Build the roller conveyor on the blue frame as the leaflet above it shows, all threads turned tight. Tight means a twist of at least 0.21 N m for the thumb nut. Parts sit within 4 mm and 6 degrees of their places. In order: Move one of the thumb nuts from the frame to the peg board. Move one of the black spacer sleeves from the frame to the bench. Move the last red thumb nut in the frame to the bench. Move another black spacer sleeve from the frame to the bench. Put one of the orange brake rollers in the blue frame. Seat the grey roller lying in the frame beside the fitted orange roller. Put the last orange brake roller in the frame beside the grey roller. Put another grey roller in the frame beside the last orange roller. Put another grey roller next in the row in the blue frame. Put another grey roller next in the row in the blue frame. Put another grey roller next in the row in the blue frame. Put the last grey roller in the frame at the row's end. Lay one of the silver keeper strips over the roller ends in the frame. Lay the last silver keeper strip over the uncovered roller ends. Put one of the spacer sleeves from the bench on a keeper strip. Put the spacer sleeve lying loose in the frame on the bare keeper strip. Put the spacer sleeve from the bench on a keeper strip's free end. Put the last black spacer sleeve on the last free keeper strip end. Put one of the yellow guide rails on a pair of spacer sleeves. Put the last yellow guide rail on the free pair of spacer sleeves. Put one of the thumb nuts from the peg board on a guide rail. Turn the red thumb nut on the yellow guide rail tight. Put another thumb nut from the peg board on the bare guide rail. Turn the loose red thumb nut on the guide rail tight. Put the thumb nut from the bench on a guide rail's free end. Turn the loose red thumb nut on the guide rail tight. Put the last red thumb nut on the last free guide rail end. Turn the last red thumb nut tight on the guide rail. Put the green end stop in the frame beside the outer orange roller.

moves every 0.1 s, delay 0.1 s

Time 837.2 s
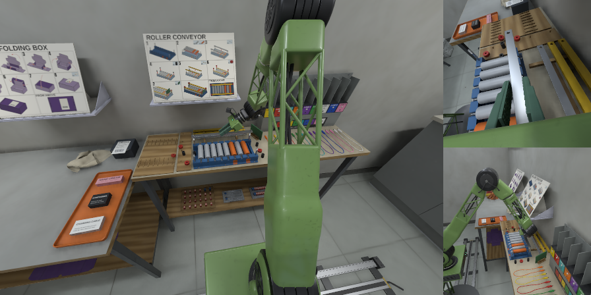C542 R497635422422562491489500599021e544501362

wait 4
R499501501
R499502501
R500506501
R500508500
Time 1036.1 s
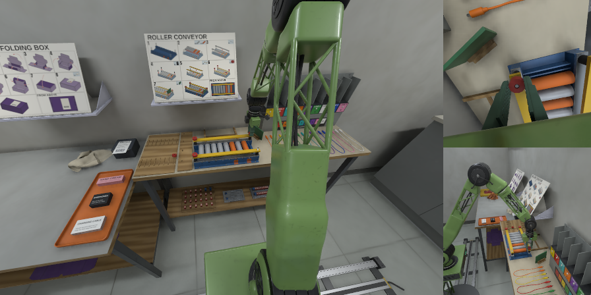C542 R547643428500600500489500401026e544494351

R501500499500541500500
R501500498500541500500
R501500498500540499500
R501500498500540499500
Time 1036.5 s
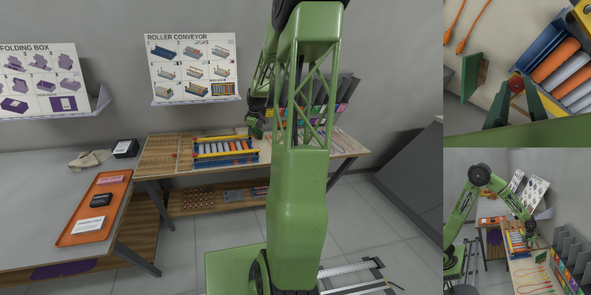C542 R547643428500600501440500420026e544494351

R500500498500540500500
R500500498500540500500
R500500498499540500500
R500500498499540500500
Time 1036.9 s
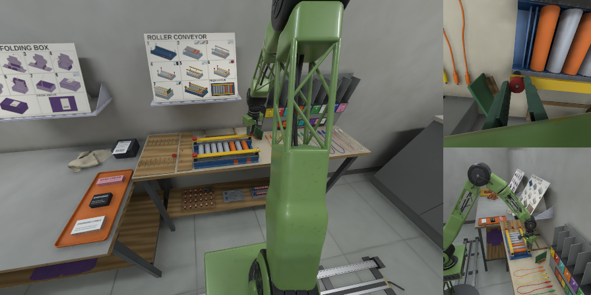C542 R547643428500600501405501468026e544494351

R500500498500540500500
R500500499500540500500
R499500499500540500500
R499500499500540500500
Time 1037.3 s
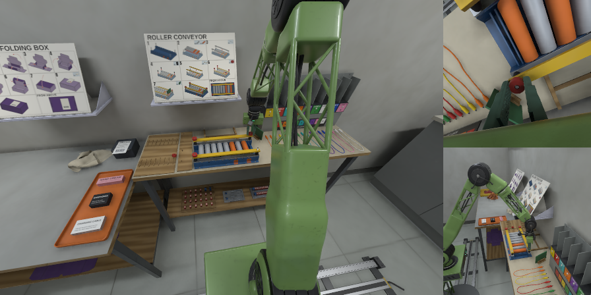C542 R547643428500600500404500528025e544494351

R499500499500540500500
R500500499500540500500
R500500499500541500500
R499500499500541500500
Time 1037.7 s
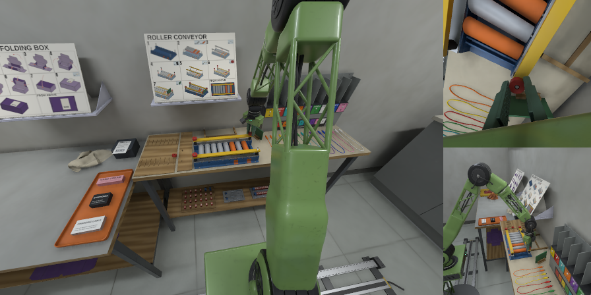C542 R547643428500600500437500577025e544494351

R499500499500540500500
R499500499500540500500
R500500499500540500500
R499500499500540500500
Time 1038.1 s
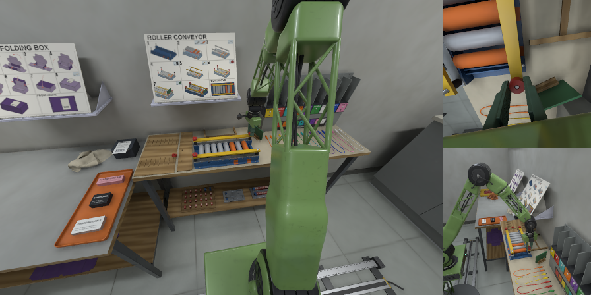C542 R547643428500600500492500600025e544494351

R499500499500540500500
R499500499500540500500
R500500499500540500500
R499500499500540500500
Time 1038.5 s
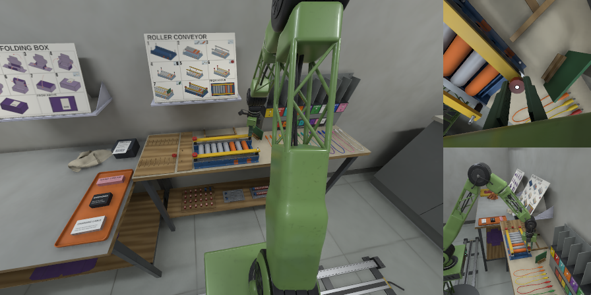C542 R547643428500600500556500583025e544494351

R499500499500540500500
R499500499500540500500
R500500499500540500500
R500500499500538500500
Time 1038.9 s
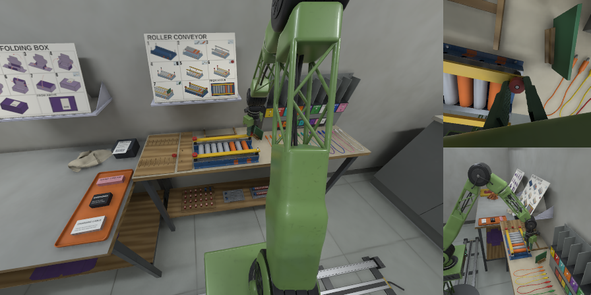C542 R547643428500600500590500543025e544494351

R499500499500524500500
hold
hold
hold
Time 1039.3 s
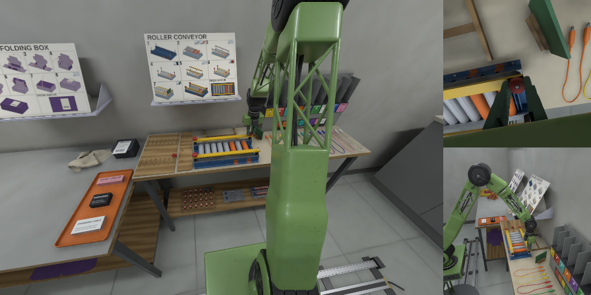C542 R547643428500600500599500515025e544494351

R500500499500483500510
R500500499500466500509
R499500499500459500500
R499500500500459500500
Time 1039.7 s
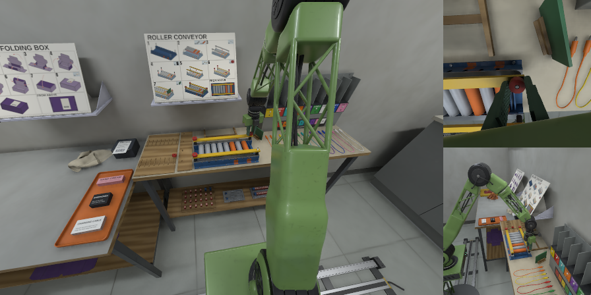C542 R547643428500600500589500546034e544494351

R500500500500460500500
R501500500500460500500
R500500500500460500500
R500500500500460500500
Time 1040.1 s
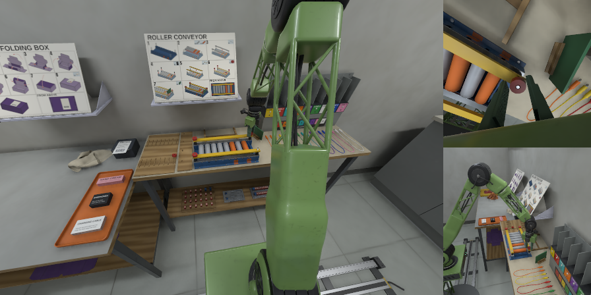C542 R547643428500600500547500588034e544494351

R500500500500460500500
R500500500500460500500
R500500500500460500500
R500500500500460500500
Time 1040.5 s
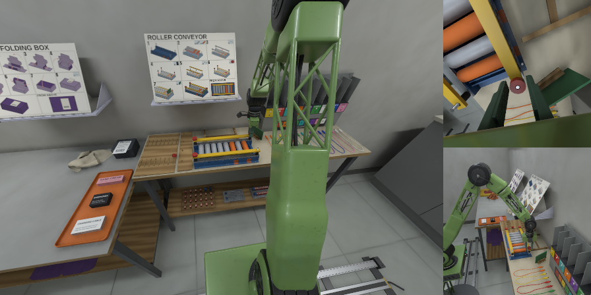C542 R547643428500600500481500598034e544494351

R500500500500460500500
R500500500500460500500
R500500499500460500500
R500500499500460500500
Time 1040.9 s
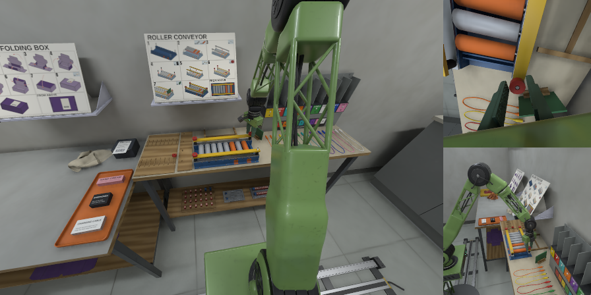C542 R547643428500600500434500575034e544493351

R500500500499460500500
R500500501499460500500
R500500500500460500500
R500500500500460500500
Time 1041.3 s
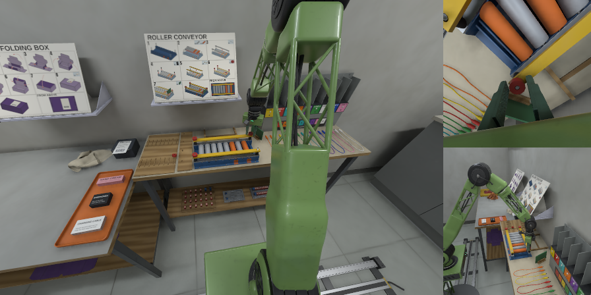C542 R547643428500600500403500525034e544494351

R500500500500460500500
R500501500500460500500
R500500499500460500500
R500500500500460500500
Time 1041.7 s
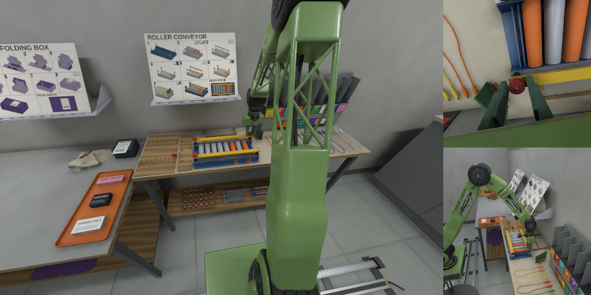C542 R547643428500600500406500465034e544494351

R500500501500460500500
R500499500500460500500
R500500500500460500500
R500500500500460500500
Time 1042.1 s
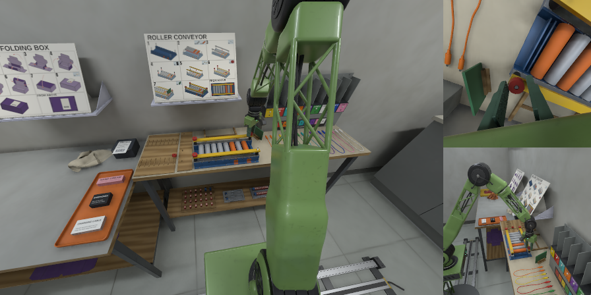C542 R547643428500600500443500418034e544494351

R500500500500460500500
R500500500500460500500
R500500500500460500500
R500500500500460500500
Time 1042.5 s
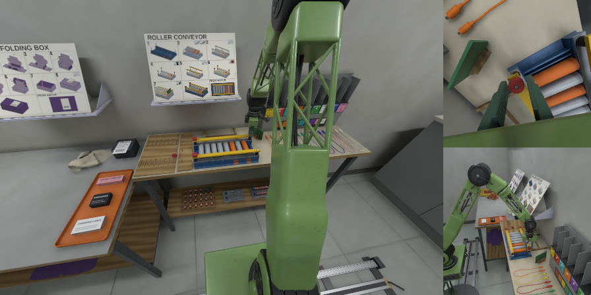C542 R547643428500600500499500400034e544494351

R500500500500460500500
R500500500500460500500
R500500500500460500500
R500500500500460500500
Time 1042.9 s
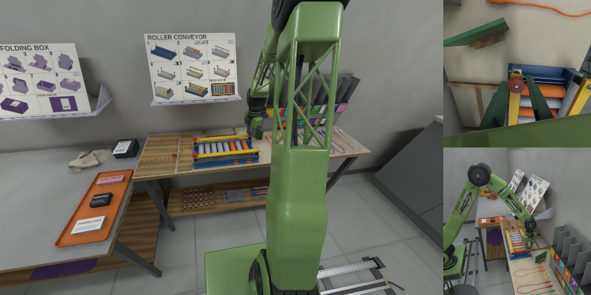C542 R547643428500600500556500417034e544494351

R500500500500460500500
R500500500500460500500
R500500500500463500500
R500500500500477500500
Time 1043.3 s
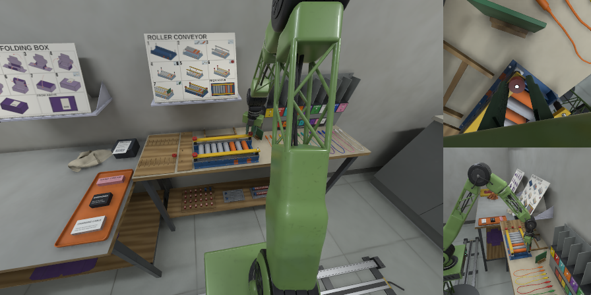C542 R547643428500600500593500463034e544494351

R500500500500491500500
hold
hold
R500500500500518500484
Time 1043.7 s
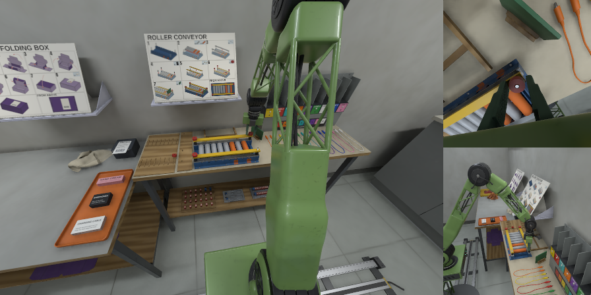C542 R547643428500600500597500477034e544494351

R500500500500535500500
R500500500500541500500
R500500500500541500500
R500500500500540500500
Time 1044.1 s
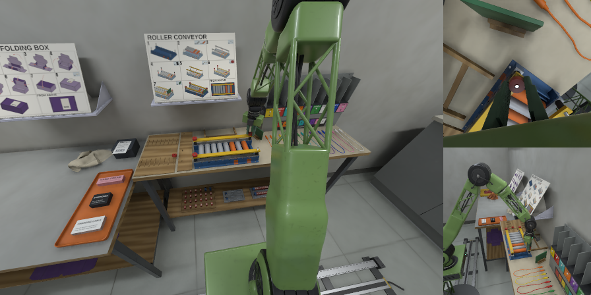C542 R547643428500600500575500434026e544494351

R500500500500540500500
R500500500500541500490
R501500499500541500500
R501500499500541500500
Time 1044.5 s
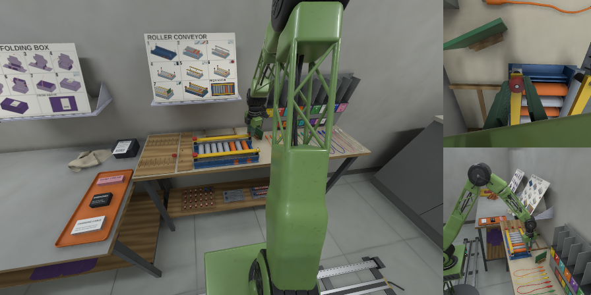C542 R547643428500600500524500403025e544494351

R501500499500541500500
R501500499500541500500
R501500499500541500500
R501500498500541500500
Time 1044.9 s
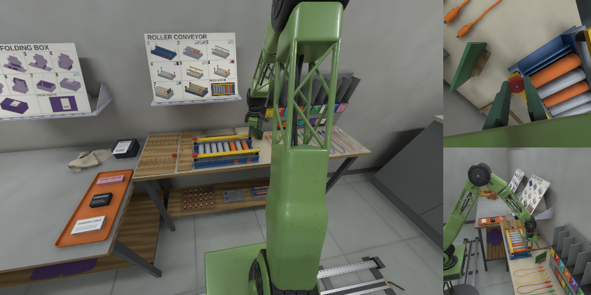C542 R547643428500600500463500407025e544494351

R501500498500541500500
R501500498500541499500
R501500498500541499500
R500500498500541500500
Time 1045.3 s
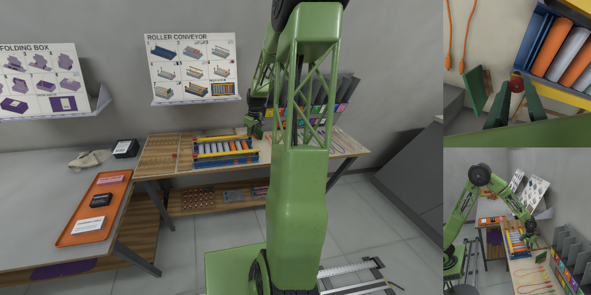C542 R547643428500600500416500445025e544494351

R500500497500541500500
R500500497500540500500
R500500497500540500500
R500500497500541500500
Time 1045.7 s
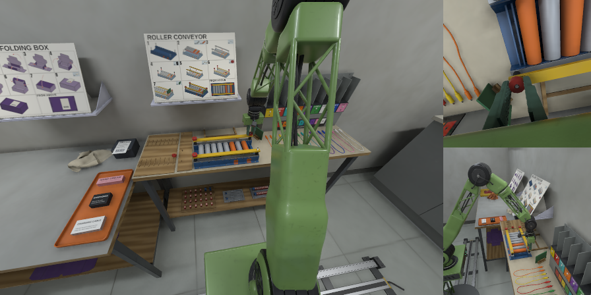C542 R547643429500600501400500503025e544494351

R500500497500541500500
R499500497499541500500
R499500497499541500500
R499500497499541500500
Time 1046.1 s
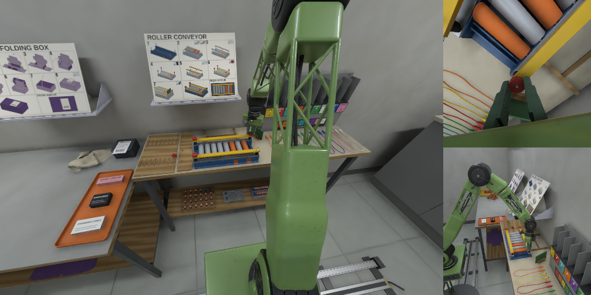C542 R547643429500600501420500560025e544494351

R499500497499541500500
R499500498500541500500
R498500498500541500500
R498500498500540501500
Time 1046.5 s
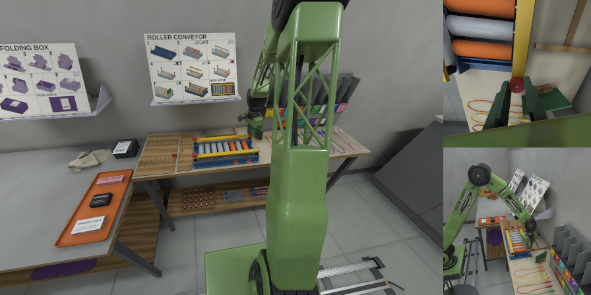C542 R548643428501600500470500595025e544494351

R498500498500540501500
R498500499500541501500
R498500499500541501500
R498500499500541501500
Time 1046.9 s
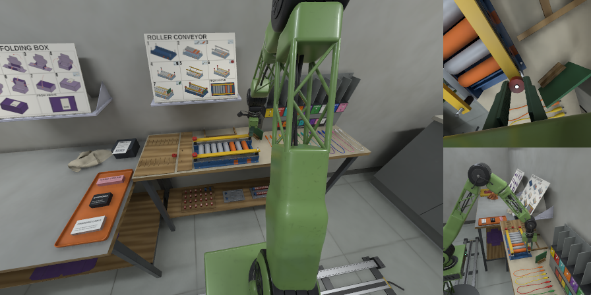C542 R548643428501600500530500595025e544494351

R498500499500536500500
R498500499500521500500
hold
hold
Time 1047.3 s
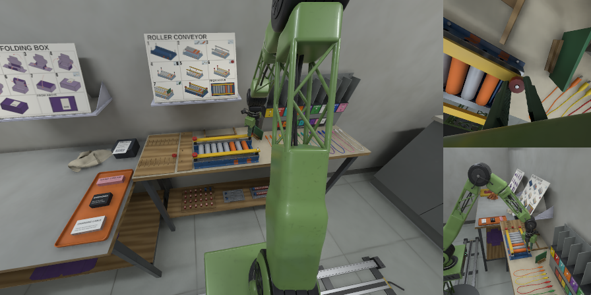C542 R547643428501600500565500576025e544494351

hold
hold
hold
R498500499500518501500
R498501499500535501500
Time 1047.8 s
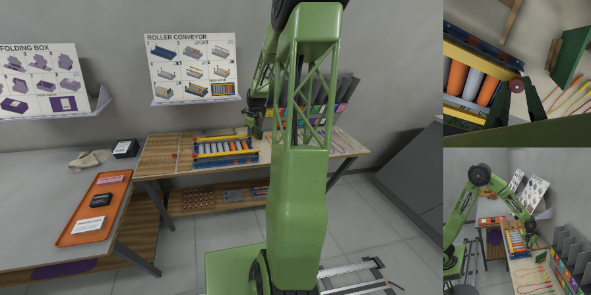C542 R547643428500600500573500569025e544494351

R499501500500533500500
R499501499500518500500
hold
R499501499
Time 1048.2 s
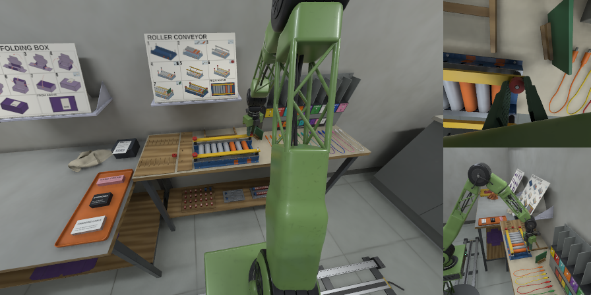C542 R547643428500600500589499545025e544494351

hold
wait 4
R499501499500502500510
R499501499500501500508
hold
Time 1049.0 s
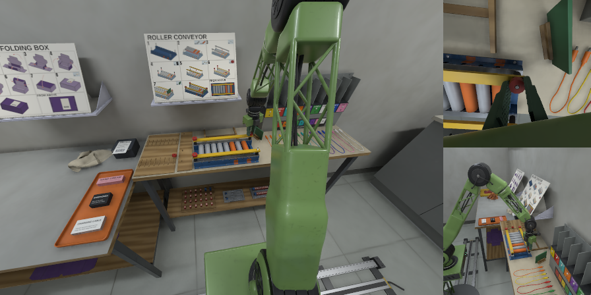C542 R547643428501600500590499544030e544494351

hold
R500499500500493500500
R500499500500476500500
R500500500500463500500
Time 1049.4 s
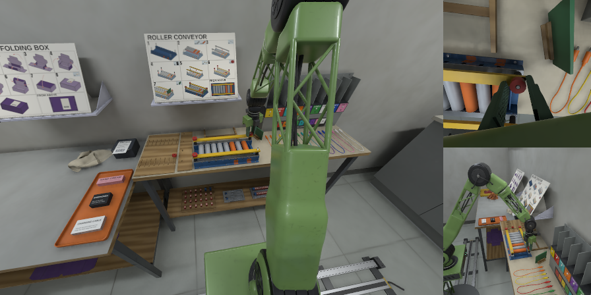C542 R547643428500600500582499558034e544494351

R500500500499459500500
R500500500499459500500
R500500500500459500500
R500500500500459500500
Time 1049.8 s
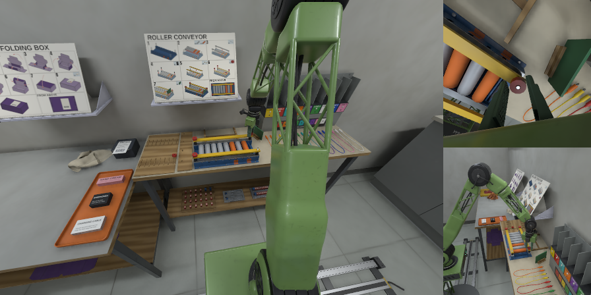C542 R547643428500600500540500592034e544494351

R500500500500459500500
R500500500500458500500
R501500500500458500500
R500500500500461500500
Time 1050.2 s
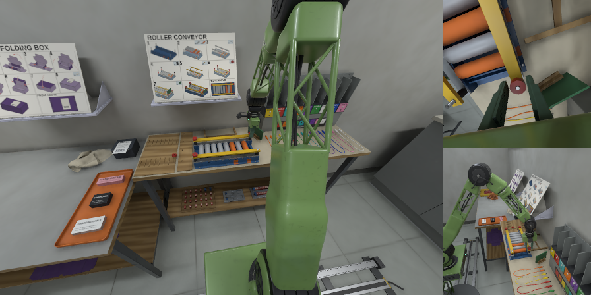C542 R547643428500600500479500598034e544494351

R500500500500476500500
hold
hold
hold
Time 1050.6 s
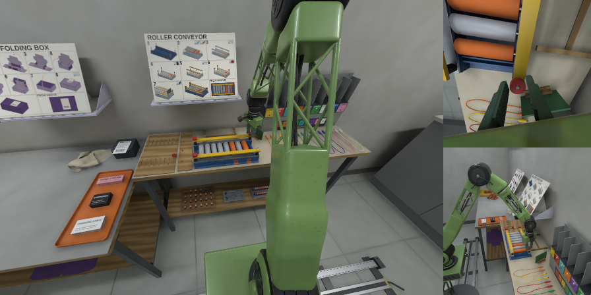C542 R547643428500600500452500588034e544494351

R500500500500500500484
hold
hold
hold
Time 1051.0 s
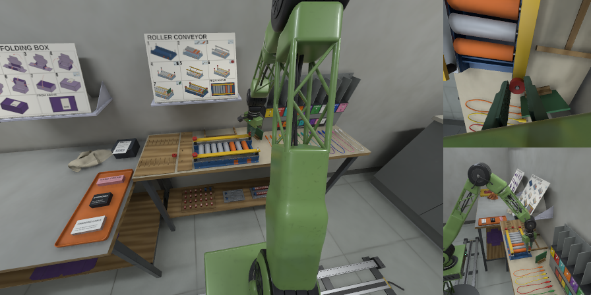C542 R547643428500600501452500588026e544494351

hold
hold
R500500499500500500490
hold
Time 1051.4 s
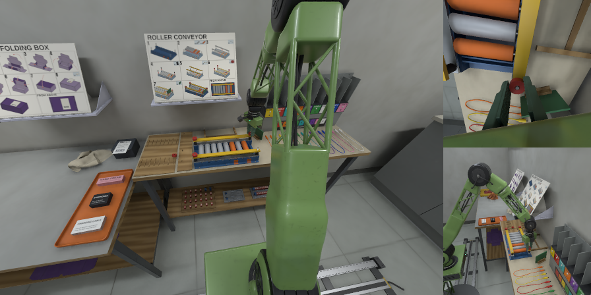C542 R547643428500600501451500587025e544494351

hold
hold
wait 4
R500500499500518500500
R500500499500535500500
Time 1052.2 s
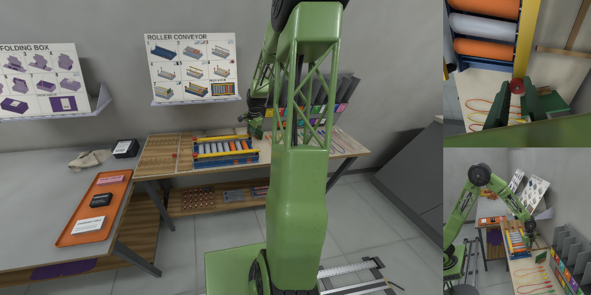C542 R547643428500600501459500591026e544494351

R501500499500535500490
R501500499500520500490
hold
hold
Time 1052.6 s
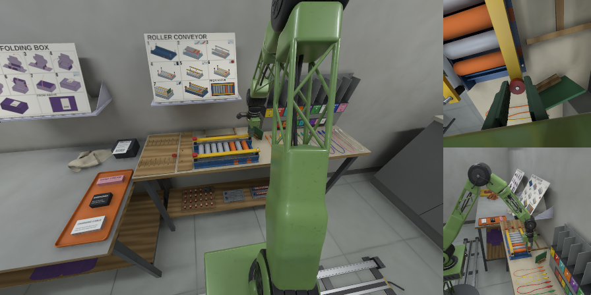C542 R547643428500600501489499599027e544494351

hold
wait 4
R501500499499501500510
R501500499499501500509
hold
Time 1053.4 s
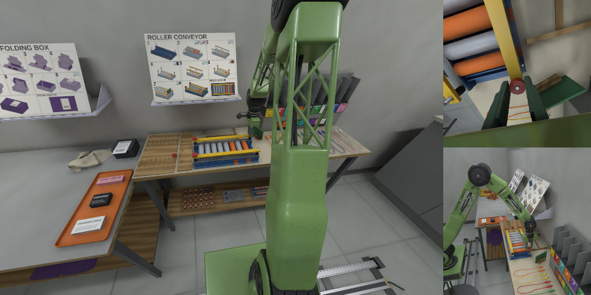C542 R547643428500600500490500599036e544494351

hold
R499494500500500500500
R498483499500499500500
R492478495501495501500
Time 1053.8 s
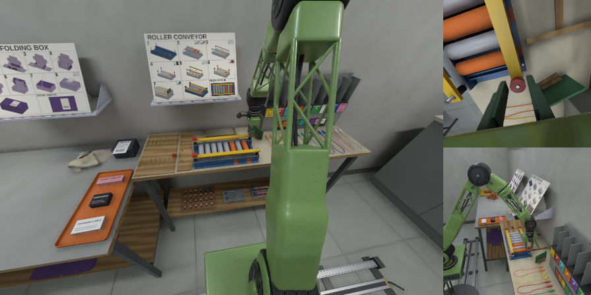C542 R547640428500600500489500599036e544492349

R480482489501488501500
R470492483501483501500
R464501480501482501500
R463508479501482501500
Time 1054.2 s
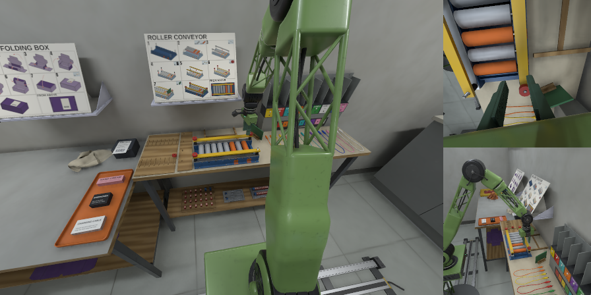C542 R535636422499600502468498595036e538488342

R462510478501481501500
R463510478501482501500
R465510480501484502500
R469509482500486502500
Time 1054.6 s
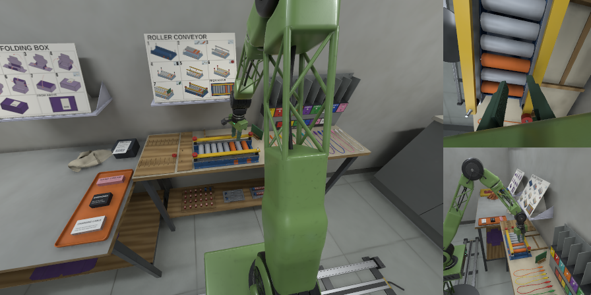C542 R519640413497600503444496583036e530487339

R475507485500488501500
R482506490500491501500
R488504493501494501500
R493502496500497500500
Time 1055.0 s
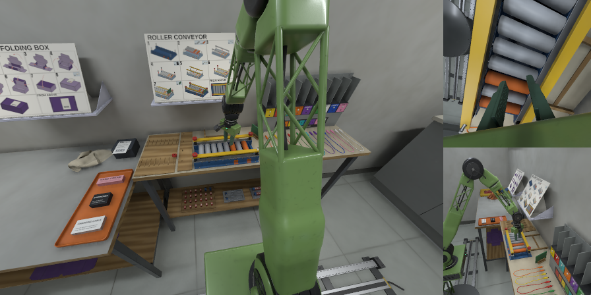C542 R510643408495600503433494574036e526487338

R497500498500499500500
hold
hold
hold
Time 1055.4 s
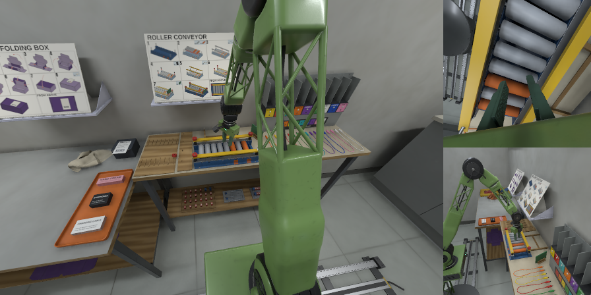C542 R509643408495600503432494573036e525487338

B500504500
B500515500
B500529500
B500542500
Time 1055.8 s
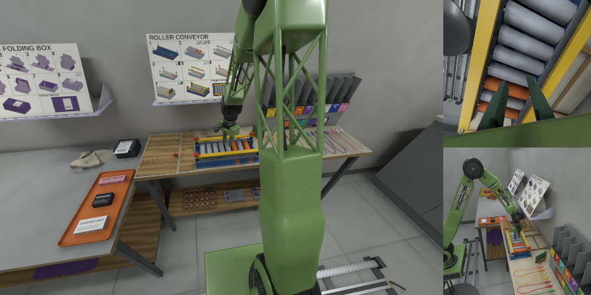C542 R510643408495600503432494573036e525487338

B500551500
B500554500
B500552500
B501544500
